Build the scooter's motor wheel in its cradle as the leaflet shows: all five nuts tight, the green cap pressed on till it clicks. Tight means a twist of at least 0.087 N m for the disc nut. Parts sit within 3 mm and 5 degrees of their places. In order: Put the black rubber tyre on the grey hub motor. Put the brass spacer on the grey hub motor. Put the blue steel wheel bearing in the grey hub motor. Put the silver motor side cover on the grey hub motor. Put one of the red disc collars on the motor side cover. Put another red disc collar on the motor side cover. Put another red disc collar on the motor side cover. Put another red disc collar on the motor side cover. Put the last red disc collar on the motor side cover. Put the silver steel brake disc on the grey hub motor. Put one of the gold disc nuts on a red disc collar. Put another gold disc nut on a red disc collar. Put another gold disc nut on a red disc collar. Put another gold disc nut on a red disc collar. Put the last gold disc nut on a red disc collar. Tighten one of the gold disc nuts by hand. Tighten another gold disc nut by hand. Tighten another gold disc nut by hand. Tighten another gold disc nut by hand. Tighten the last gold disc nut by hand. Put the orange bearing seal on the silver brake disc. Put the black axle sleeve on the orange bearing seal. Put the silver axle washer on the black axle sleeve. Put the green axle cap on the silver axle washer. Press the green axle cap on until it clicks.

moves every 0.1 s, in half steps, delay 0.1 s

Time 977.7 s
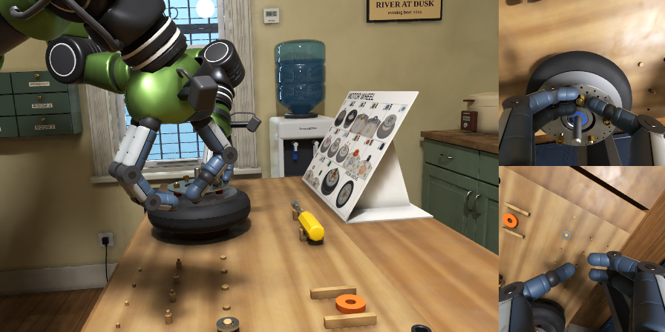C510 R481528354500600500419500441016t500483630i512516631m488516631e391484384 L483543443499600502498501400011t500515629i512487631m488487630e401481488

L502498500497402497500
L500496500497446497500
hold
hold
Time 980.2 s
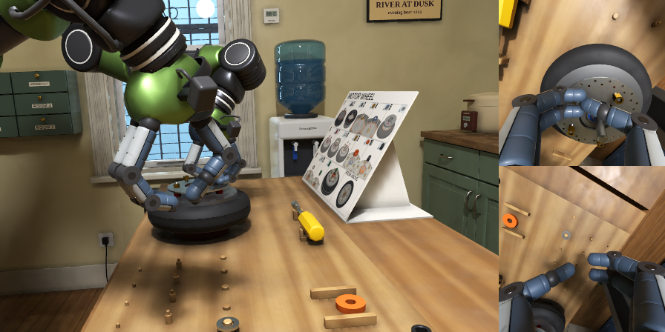C510 R481528353500600500419500441016t500483630i512516631m488516631e391484384 L482544443500600500412500453000t500507627i512496628m488496628e418474481

hold
hold
L501496504t500498499i500499500m500499500
L503492503500492500500t500503501i500495502m500495502
L503492503500456500500t500507502i500492502m500492502
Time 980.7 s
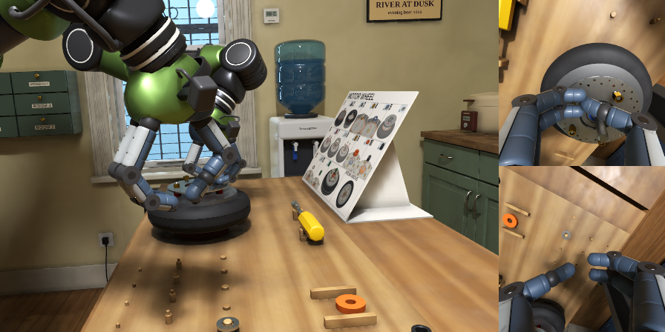C510 R481528353500600500419500441016t500483630i512516631m488516631e391484384 L482544443500600500412500453000t500507628i512495629m488495628e418474481

L504494501500412498500t500507502i500492502m500492502
L502496501500378498500t500505501i500493501m500492502
L500498500500362498500t500502501i500497501
L498496500498358499500i500499500m500499500
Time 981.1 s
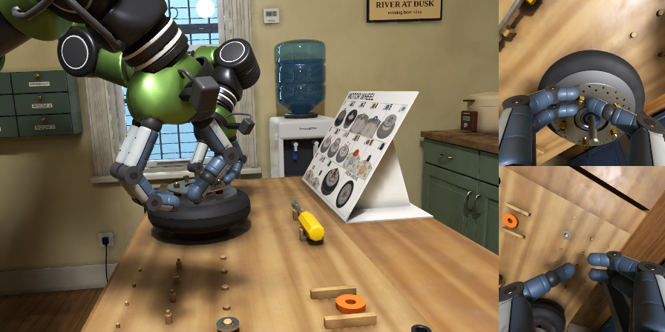C510 R481528354500600500419500441016t500483630i512516631m488516631e391484384 L483543443500600501450501413010t500514629i512487631m488487631e410478485

L498498499498358499500i500501500m500501500
L500498500498358499500t500499500
L502498500498364499500
L502498500497402497500
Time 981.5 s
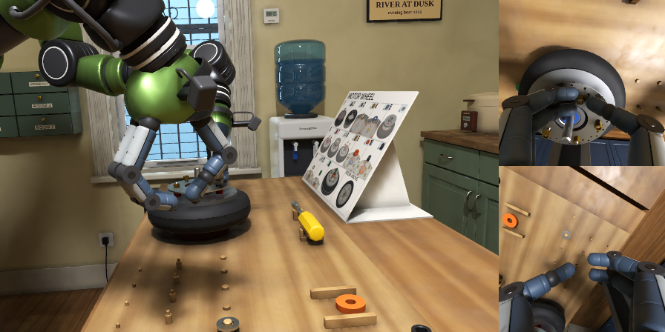C510 R481528354500600500419500441016t500483630i512516631m488516631e391484384 L483543443499600501527502404009t500514630i512487631m488487630e398482489

L500498500499446496500
L498498500499480496500
hold
hold
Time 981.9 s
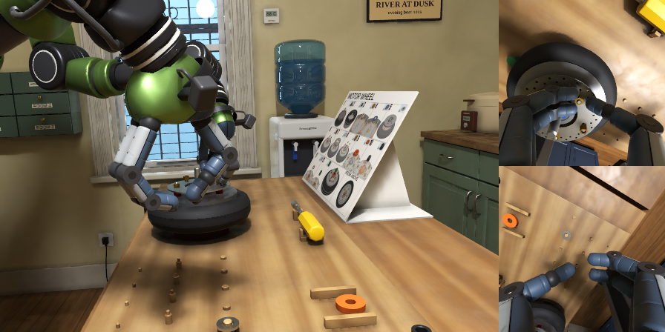C510 R481528354500600500419500441016t500483630i512516631m488516631e391484384 L484543443500600500549500413009t500513629i512487631m488487630e394482489

hold
L498500500500500500500t500495500i500505500m500505500
L498502500
Lt500495500i500505500m500505500
L498502500t500499500i500505500m500505500
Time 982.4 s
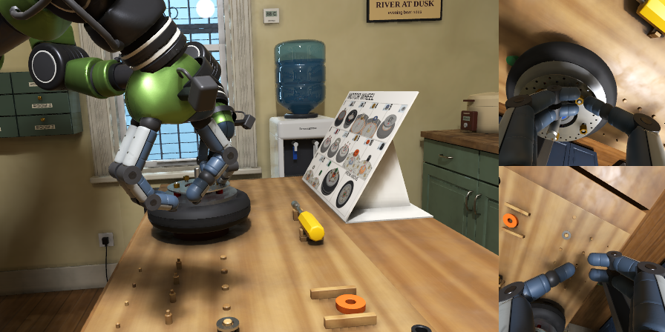C510 R481528354500600500419500441016t500483630i512516631m488516631e391484384 L484543443500600500549500413001t500509630i512491631m488491631e394482489

L497504503t500499499i500501499m500501499
L497504503500506500500t500496497i500502498m500502498
L497504503500544500500t500493496i500504497m500504497
L494504501502588501500t500493496
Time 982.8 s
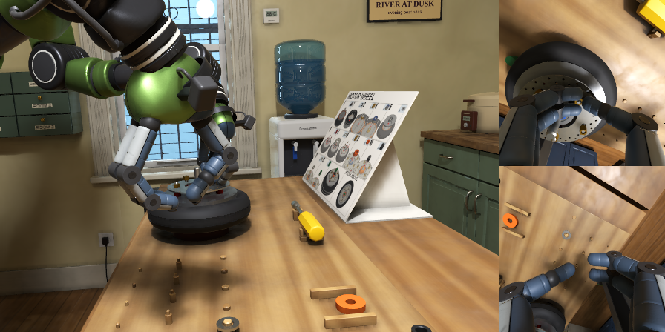C510 R481528354500600500419500441016t500483630i512516631m488516631e391484384 L484543443500600500548500412000t500508629i512493630m488493630e395482489

L494502501500622502500i500505498
L493502504500638502500i500504498
L493502504498642500500
L493500506498644500500
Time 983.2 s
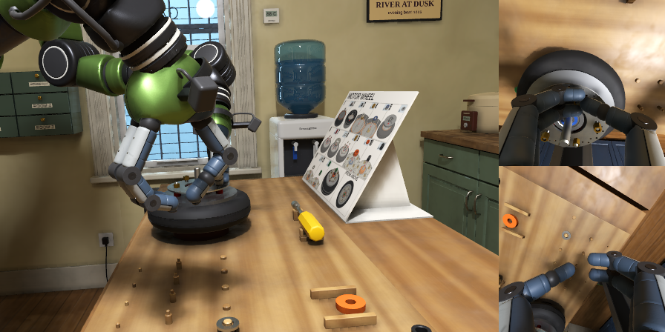C510 R481528353500600500419500441016t500483630i512516631m488516631e391484383 L483544442500600502486502401000t500507627i512496629m488494629e405479486

L496500507499644502500
L496500507499638504500
L498500507499600504500
L499500504499556504500
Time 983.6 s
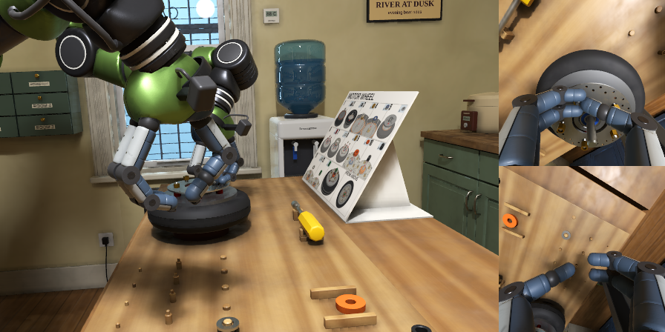C510 R481528353500600500419500441016t500483630i512516631m488516631e391484384 L482544443501600501420502440000t500506627i512496628m488495629e416475482

hold
hold
hold
L501500504
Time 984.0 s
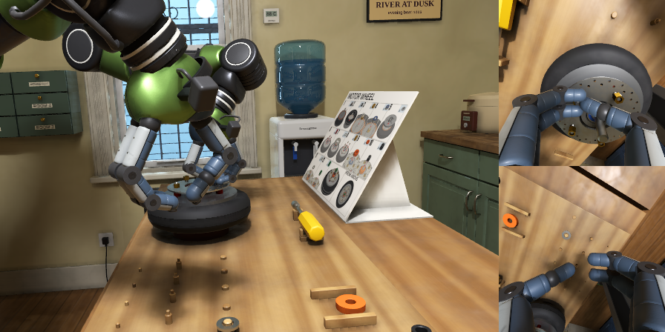C510 R481528354500600500419500441016t500483630i512516631m488516631e391484384 L482544443500600500412500453000t500506627i512496628m488495629e418474481

L501498504t500496498i500500499m500502499
L501494504t500501500i500497501m500498500
L501492504500476500500t500506502i500493502m500494501
L503494503500434498500t500507502i500492502m500493501
L502496501500394498500t500506502i500492502m500493502
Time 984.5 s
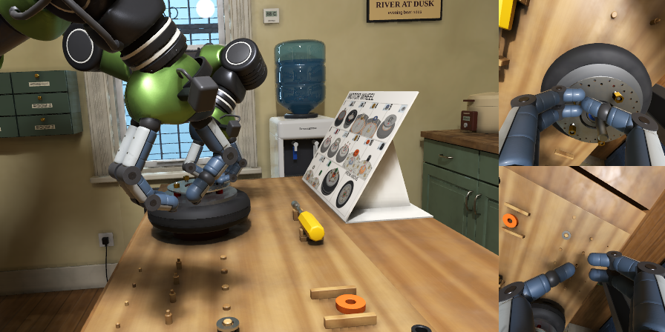C510 R481528353500600500419500441016t500483630i512516631m488516631e391484384 L483543443500600501414500448000t500510628i512493629m488492629e417475482

L500498500500370498500t500503501
L498496500498360499500i500499500m500499500
L498498500498358499500
L500498500498358499500m500501500
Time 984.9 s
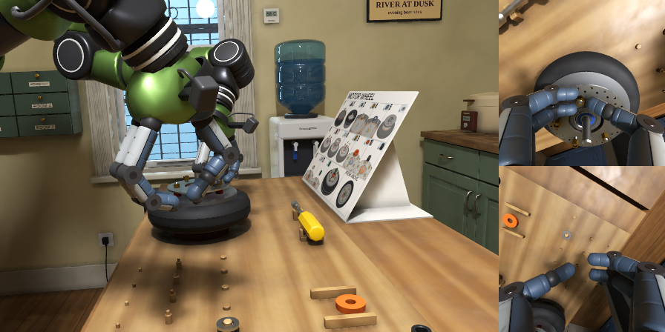C510 R481528354500600500419500441016t500483630i512516631m488516631e391484384 L483543443500600501469501405010t500514630i512487631m488487630e405480487

L500498500498358499500
L502498500497382497500
L500498500497424497500
L500498500
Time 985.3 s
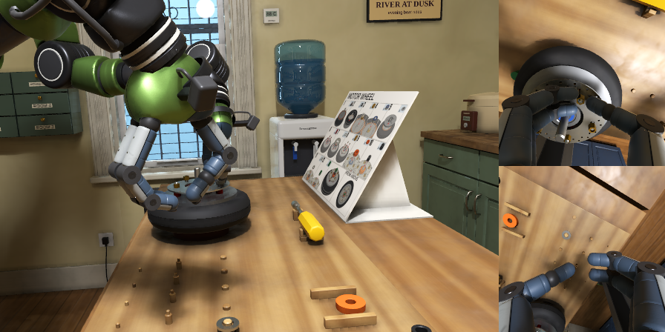C510 R481528354500600500419500441016t500483630i512516631m488516631e391484384 L484543443499600501541501409009t500514630i512487630m488488631e395482489

L500498500500488498500
hold
hold
hold
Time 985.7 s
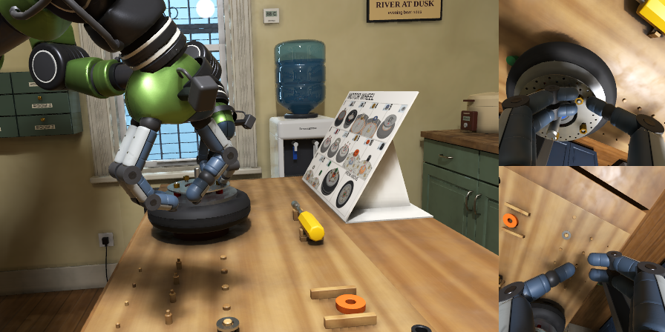C510 R481528354500600500419500441016t500483630i512516631m488516631e391484384 L484543443500600500549500413009t500514630i512487630m488488631e394482489

L496500501t500496500i500504500m500504500
L495500503t500495500i500505500m500505500
L495502503t500495500i500505500m500505500
L497502503t500495500i500505500m500505500
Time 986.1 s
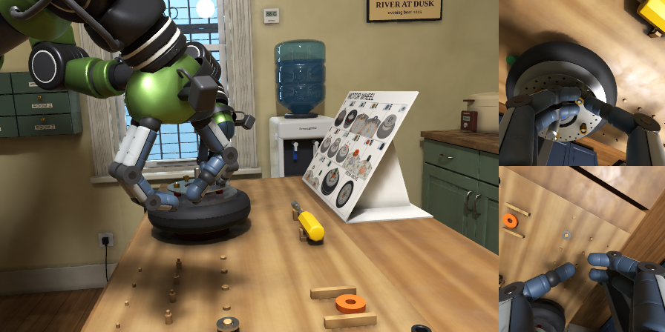C510 R481528354500600500419500441016t500483630i512516631m488516631e391484384 L484543443500600500549500413001t500510630i512491631m488492631e394483489

L499504502t500499499i500501500m500501500
L497506503500508500500t500497498i500501499m500501499
L497506503500544500500t500495496i500503497m500503497
L494504501502588501500t500493495i500505497m500504497
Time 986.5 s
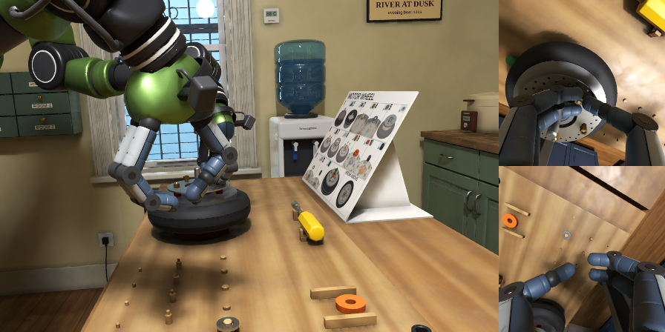C510 R481528353500600500419500441016t500483630i512516631m488516631e391484384 L484543443500600500544500410000t500508629i512493630m488494630e395482489

L494504501500622502500
L493502504500638502500m500503499
L493500504498642500500
L495500505498644500500t500495498
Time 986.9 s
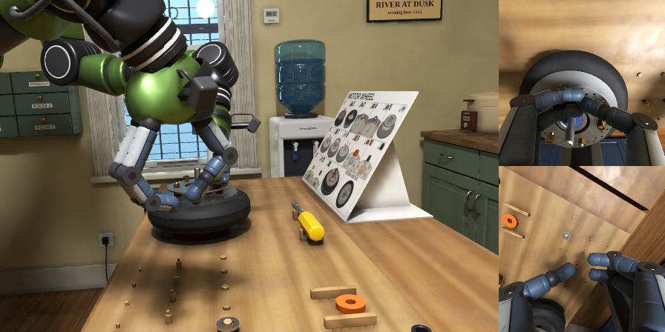C510 R481528353500600500419500441016t500483630i512516631m488516631e391484383 L483544443501600502476502403000t500507627i512494629m488496628e405480487

L495500505499644502500
L495500505499638504500
L497500505499600504500
L497500505499556504500
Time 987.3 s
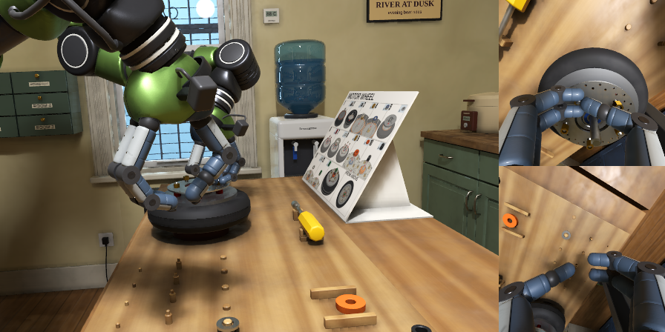C510 R481528353500600500419500441016t500483630i512516631m488516631e391484384 L482544443501600501416501445000t500507627i512494629m488496628e416475482

L499500502
hold
hold
hold
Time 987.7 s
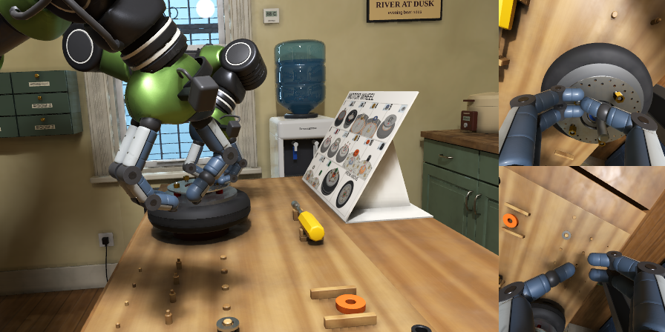C510 R481528354500600500419500441016t500483630i512516631m488516631e391484384 L482544443500600500412500453000t500507627i512494629m488496629e418474481

L499496502i500503499
L500494502500494500500t500500499i500499500m500497501
L500494502500456500500t500505502i500495501m500493502
L502494501500414498500t500507502i500494501m500492502
L502496500500378498500t500506502i500494501m500491502
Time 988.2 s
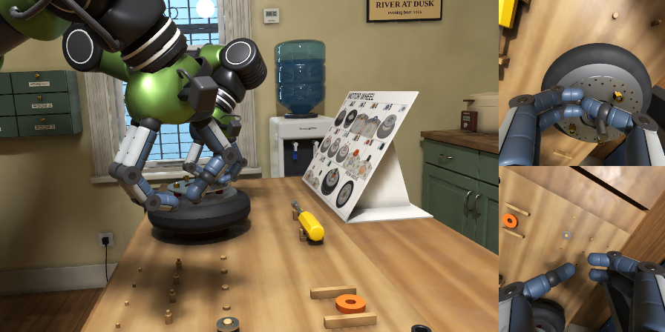C510 R481528353500600500419500441016t500483630i512516631m488516631e391484384 L483543443500600501417500444000t500510628i512491630m488494629e415475483

L500498500500364498500m500493502
L498498500498358499500t500501500i500499500m500498500
L498498500498358499500
L498498500498356499500
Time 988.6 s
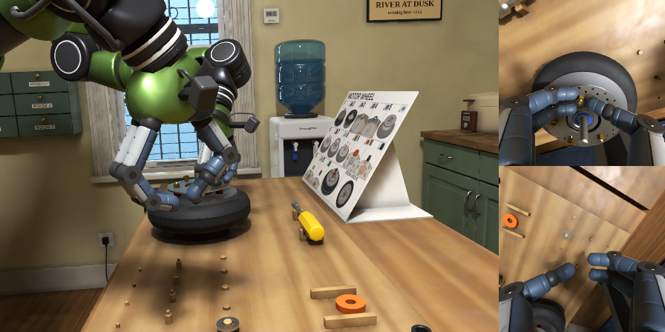C510 R481528354500600500419500441016t500483630i512516631m488516631e391484384 L483543443500600502478502402010t500514629i512487631m488486631e404480487

L500498500498364499500m500501500
L502498500497402497500
L502496500497446497500
L500498500
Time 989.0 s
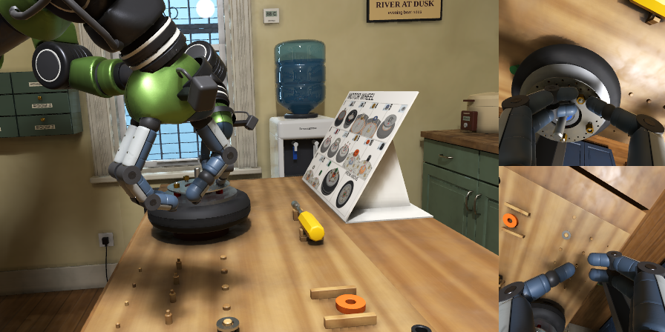C510 R481528354500600500419500441016t500483630i512516631m488516631e391484384 L483543443499600500545501411009t500514629i512487631m488487631e395482489

hold
hold
hold
Lt500495500i500505500m500505500
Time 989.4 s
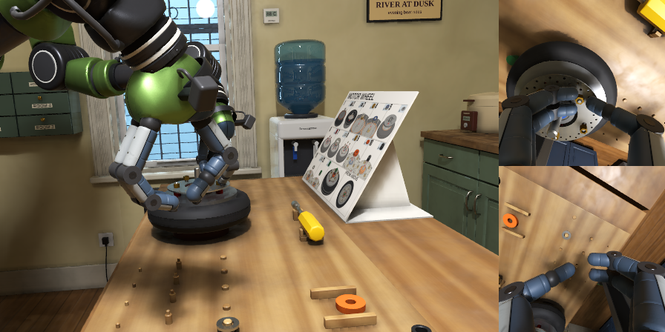C510 R481528354500600500419500441016t500483630i512516631m488516631e391484384 L484543443500600500549500413009t500514629i512487631m488487631e394483489

L498500500
L498502500t500495500i500505500m500505500
L499504502t500501500i500505500m500505500
Lt500499499i500501499m500501499
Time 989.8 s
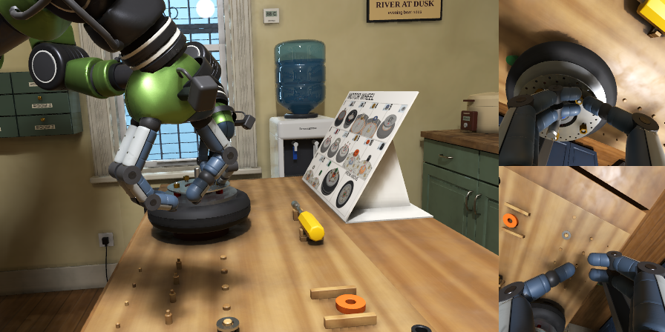C510 R481528354500600500419500441016t500483630i512516631m488516631e391484384 L484543443500600500549500413000t500510630i512492631m488493631e394482489

L497504503500506500500t500496497i500503498m500502498
L496504501502544500500t500493496i500504497m500503497
L494504501502588500500t500493496
L494502501500622500500i500504498
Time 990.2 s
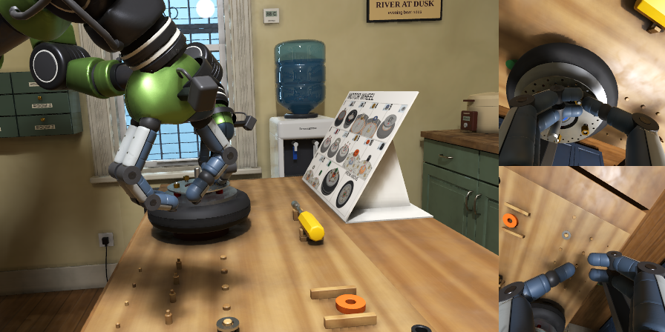C510 R481528353500600500419500441016t500483630i512516631m488516631e391484384 L484544443500600501532501405000t500508628i512494629m488495628e397482489

L493502504499638502500t500494497m500502499
L493500506499642502500
L493500506499644502500t500496498m500501500
L496500507499644502500
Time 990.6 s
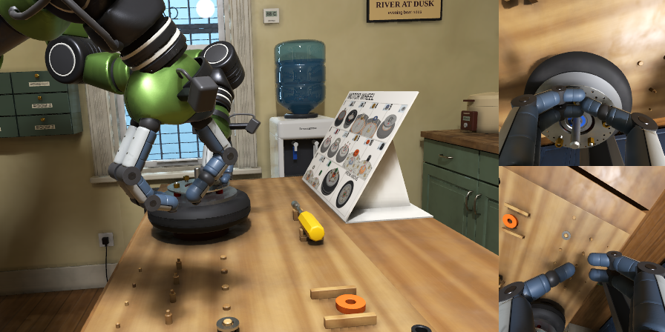C510 R481528353500600500419500441016t500483630i512516631m488516631e391484384 L483544443501600501457502410000t500507627i512495629m488496628e408478486

L496500507499638502500m500501500
L498500507499600504500t500495498
hold
L499500504500522502500
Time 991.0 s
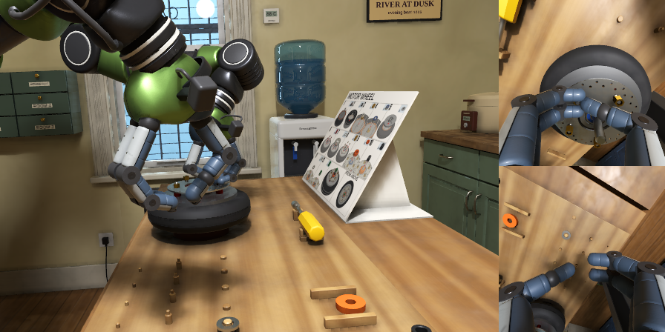C510 R481528353500600500419500441016t500483630i512516631m488516631e391484384 L482544443500600500413500451000t500506627i512495629m488496628e417474481

hold
hold
L501500504
L501498504t500496498
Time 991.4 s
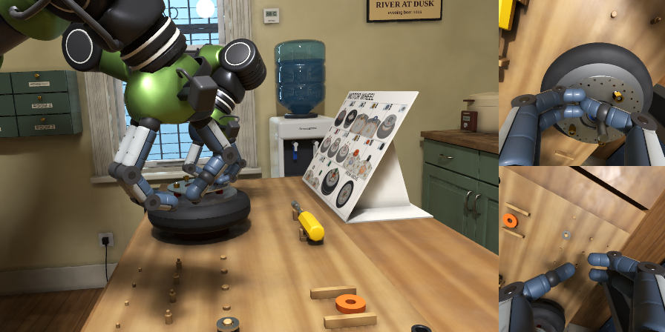C510 R481528353500600500419500441016t500483630i512516631m488516631e391484384 L482544443500600501411500454000t500506627i512495629m488496628e418474481

L501494504t500501500i500498500m500497501
L503492503500476500500t500506502i500494502m500493502
L502494501500434500500t500507502i500493502m500492502
L502496501500392498500t500506502i500493502m500492502
L500498500498368499500t500503501i500494501m500494502
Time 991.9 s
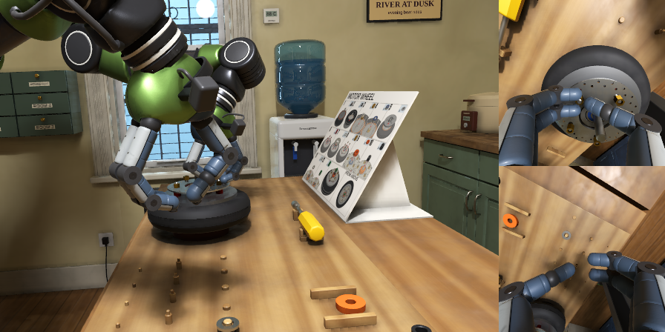C510 R481528354500600500419500441016t500483630i512516631m488516631e391484384 L483543443500600502434501425008t500513629i512488631m488488630e415476483

L498496500498360499500i500498501m500498501
L498498500498358499500
L500498500498358499500i500501500
L500498500498356499500
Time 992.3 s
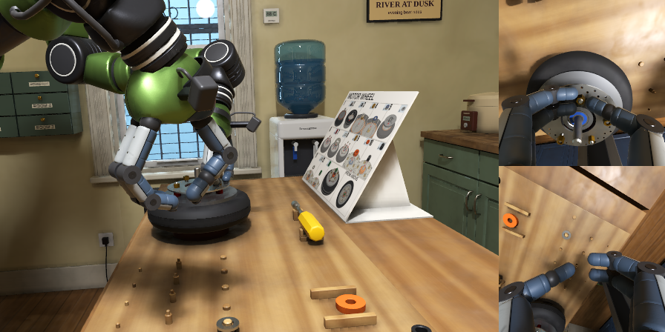C510 R481528354500600500419500441016t500483630i512516631m488516631e391484384 L483543443499600502498502400010t500514629i512487631m488487631e402481488

L502498500497380497500
L502498500497424497500
hold
hold
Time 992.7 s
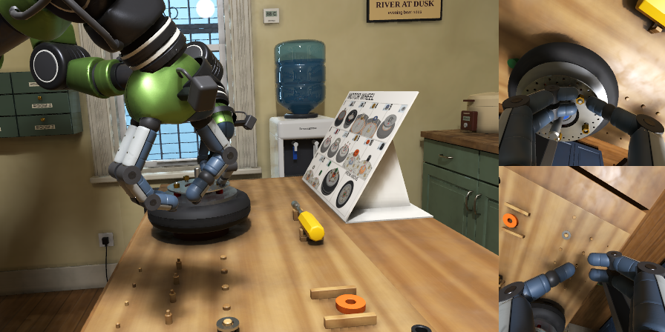C510 R481528354500600500419500441016t500483630i512516631m488516631e391484384 L484543443499600500548500412010t500514630i512487631m488487631e395482489

hold
L496498501
hold
Lt500496500i500505500m500504500
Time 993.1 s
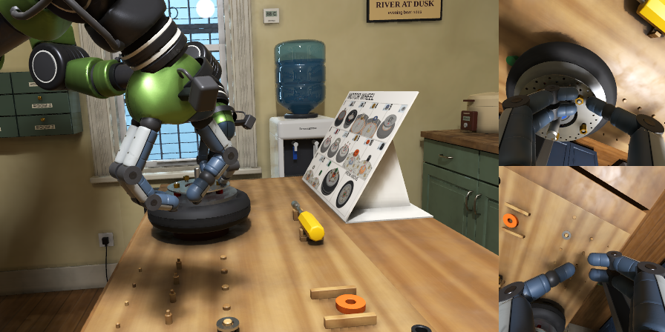C510 R481528354500600500419500441016t500483630i512516631m488516631e391484384 L484543443500600500549500413010t500514630i512487631m488487631e394483489

L496500501t500495500m500505500
Lt500495500i500505500m500505500
L498504500t500495500i500506500m500505500
Lt500499499i500501499m500501499
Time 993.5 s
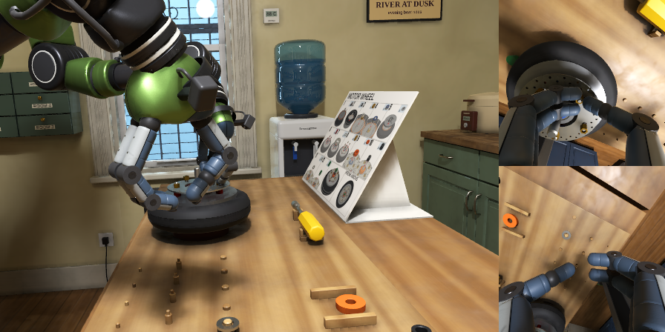C510 R481528354500600500419500441016t500483630i512516631m488516631e391484384 L484543443500600500549500413000t500509630i512492631m488492631e394483489

L497504503t500497498i500502498m500501499
L497506503500506500500t500495496i500504497m500503498
L495504503502544500500t500494495i500505496m500504497
L494504501502586500500t500494496i500505497
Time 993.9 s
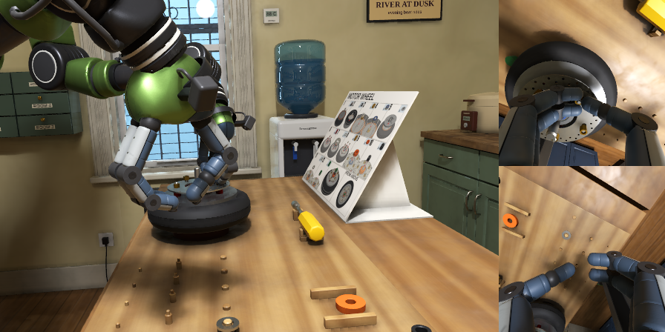C510 R481528353500600500419500441016t500483630i512516631m488516631e391484384 L484544443500600500544500410000t500507628i512493630m488495629e395482489

L492502502500622500500t500494497i500505498m500503498
L495502503499638502500
L495500503499644502500
L495500505499644502500
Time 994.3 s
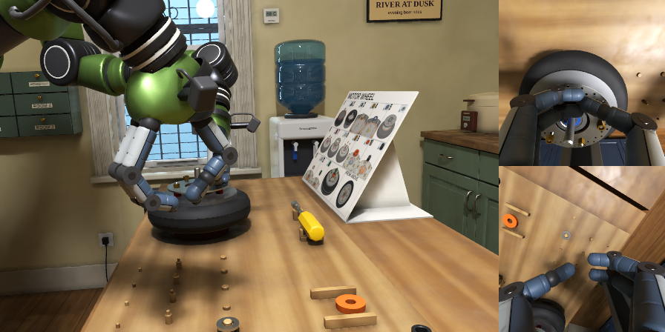C510 R481528353500600500419500441016t500483630i512516631m488516631e391484384 L483544443500600501476501403000t500507627i512494629m488496628e405480487

L495500505499644502500
L495500505499636502500
L497500503499600504500
hold
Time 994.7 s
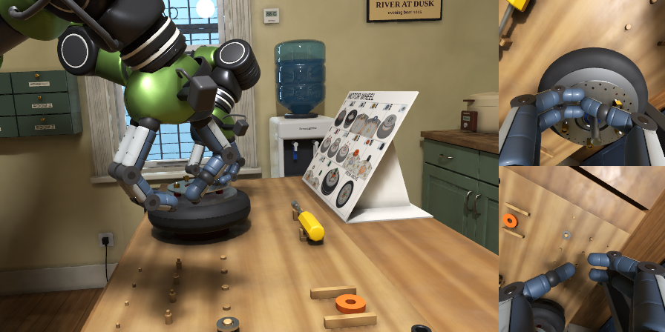C510 R481528353500600500419500441016t500483630i512516631m488516631e391484384 L482544443501600501417501445000t500506627i512494629m488496628e416475482

L499500502
L499500502500508500500
hold
Lt500498500i500502500m500499502
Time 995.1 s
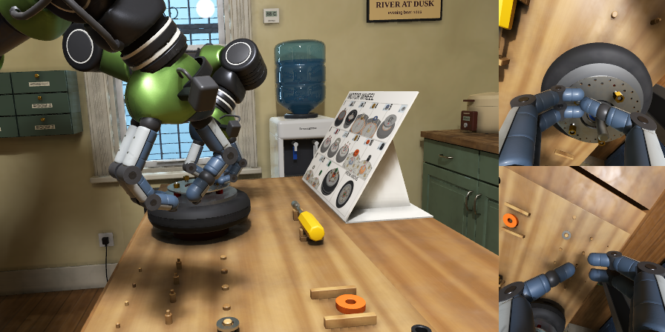C510 R481528354500600500419500441016t500483630i512516631m488516631e391484384 L482544443500600500411500454000t500506627i512494629m488497628e418474481

hold
Lt500499500i500501500m500498502
L500496502t500502501i500498500m500495502
L500494502500476500500t500506501i500495500m500492502
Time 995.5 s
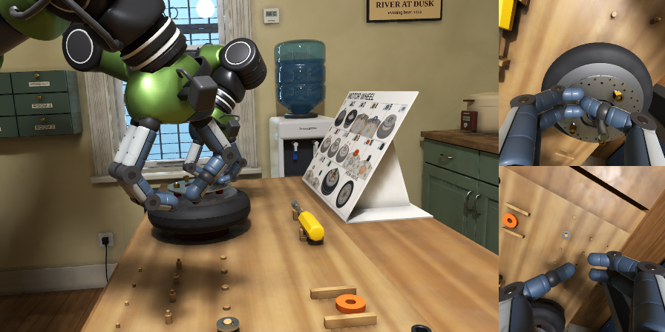C510 R481528354500600500419500441016t500483630i512516631m488516631e391484384 L482543443500600501411500454000t500507628i512493630m488496628e418474481

L502496500500434500500t500506501i500495500m500491502
L500498500500394500500t500505500i500495500m500492502
L500498500500370498500t500502500i500498500m500496501
L498496500498360499500m500499500
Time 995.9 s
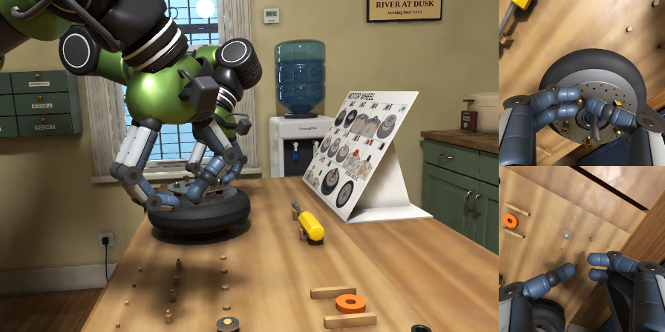C510 R481528353500600500419500441016t500483630i512516631m488516631e391484384 L483543443500600502442501419009t500513629i512487630m488487630e412477484

L498496500498358499500
L500498500498356499500
L500498500500356498500
L502498500497382497500
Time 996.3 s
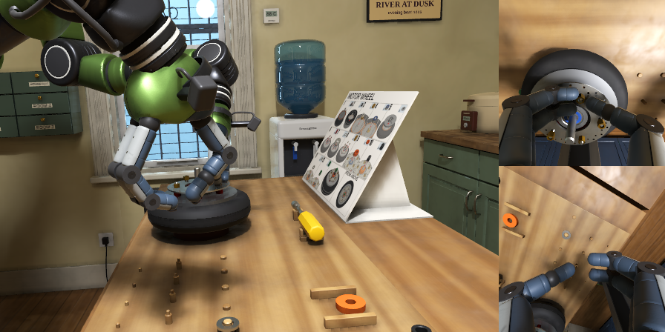C510 R481528354500600500419500441016t500483630i512516631m488516631e391484384 L483543443498600502518502402009t500513629i512487630m488487630e399481488

L502496500497424495500
hold
hold
hold
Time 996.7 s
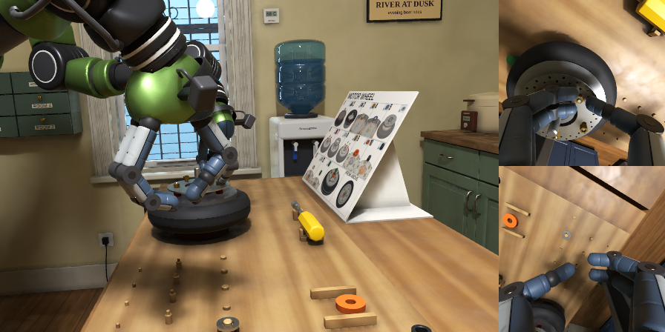C510 R481528354500600500419500441016t500483630i512516631m488516631e391484384 L484543443500600500549500413009t500513629i512487630m488487630e394483489

hold
L498500500t500496500i500504500m500504500
L498502500m500505500
Lt500495500i500505500
L499504502t500495500i500505500m500505500
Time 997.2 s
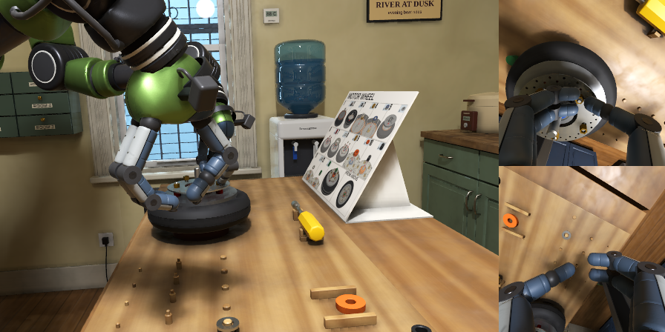C510 R481528354500600500419500441016t500483630i512516631m488516631e391484384 L484543443500600500549500413002t500510629i512490630m488491630e394483490

L499504502500500502500t500501500i500499500m500505500
L497506503500506502500t500499498i500501499m500501499
L495504503502538501500t500497498i500502499m500500499
L494504501500574500500m500500499
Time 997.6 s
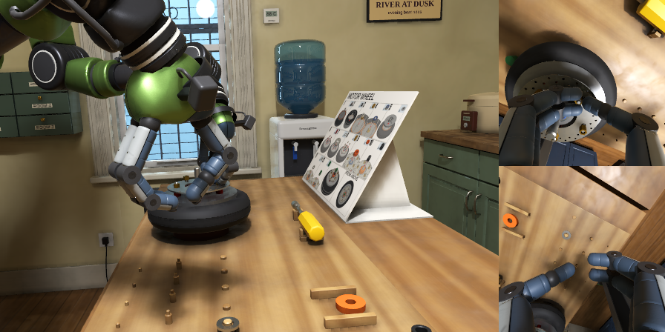C510 R481528354500600500419500441016t500483630i512516631m488516631e391484384 L484543443500600500548500412000t500509628i512492630m488494630e395482489

L494502501500604500500
L494502501500616500500
L495502503498622500500
L495502505499622502500
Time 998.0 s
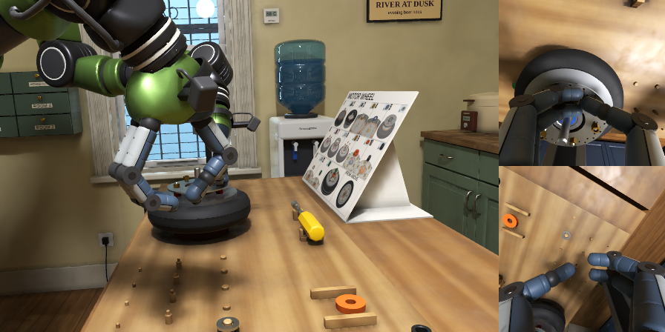C510 R481528353500600500419500441016t500483630i512516631m488516631e391484384 L483544443501600501496501400000t500507628i512492630m488495629e403480487

L495502505499622502500
L495502505499616502500
L497500505499586502500
L497500505
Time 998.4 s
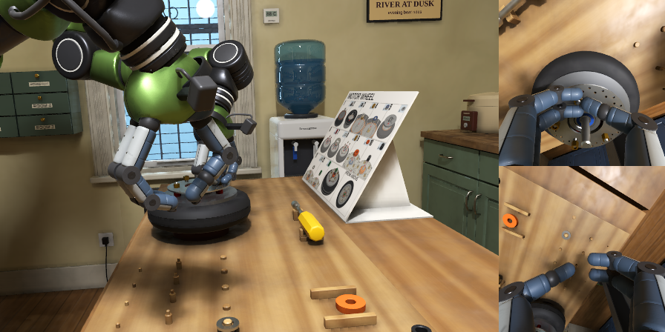C510 R481528353500600500419500441016t500483630i512516631m488516631e391484384 L483544443501600500435501424000t500507628i512492630m488496628e413476484

L499500504500520502500
hold
hold
hold
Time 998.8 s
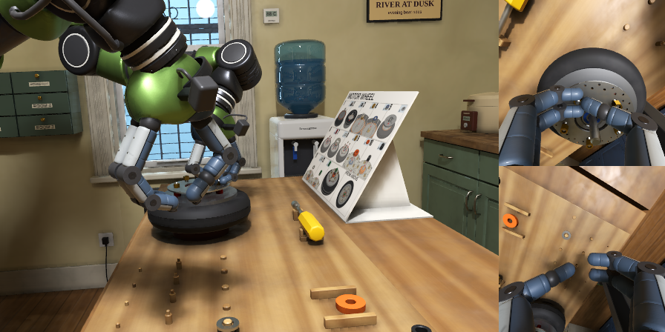C510 R481528353500600500419500441016t500483630i512516631m488516631e391484384 L482544443500600500425500434000t500507628i512493630m488496628e415475483

L499498504i500501499
L499494504t500503501i500497500m500494502
Lt500507501i500494500m500490502
Lt500508501i500493500m500490502
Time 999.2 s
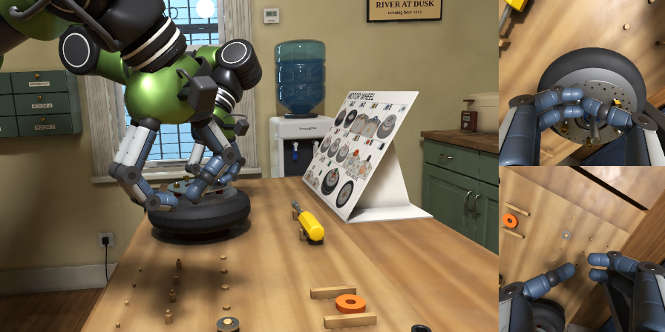C510 R481528353500600500419500441016t500483630i512516631m488516631e391484384 L482543443500600501425500434000t500509629i512491630m488494629e415475483

Lt500506501i500494501m500492502
Lm500496501
L498498500i500499500m500499500
hold
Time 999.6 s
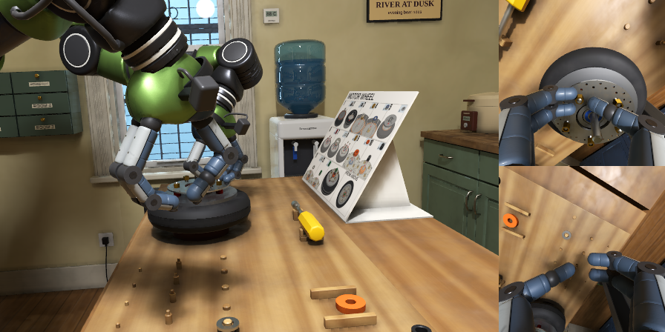C510 R481528354500600500419500441016t500483630i512516631m488516631e391484384 L483543443500600500425500434014t500516630i512485631m488485631e415476483

hold
hold
L499498502500468500500
L498498500500436498500
L498498500500410498500
